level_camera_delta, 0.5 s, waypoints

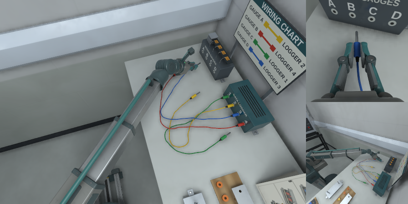R 189 746 606, 68 56 47, 56 1 -83, 13. Base. Camera 804, -3 89 46, 100 4 0

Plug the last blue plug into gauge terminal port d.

R538499454500534499487 B500500500
